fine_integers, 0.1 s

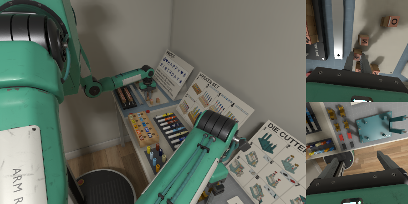R 405 -424 266, 0 0 -100, 0 -100 0, 110. L 507 352 29, 0 0 -100, 100 -2 0, 19. Base. Camera 187 -626 740, 28 76 -59, 94 -34 1
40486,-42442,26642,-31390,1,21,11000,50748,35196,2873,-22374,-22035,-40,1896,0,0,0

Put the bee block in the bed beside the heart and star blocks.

40467,-42439,26654,-31400,0,2,11000,50741,35142,4519,-22372,-22047,-60,0,-1,4,2
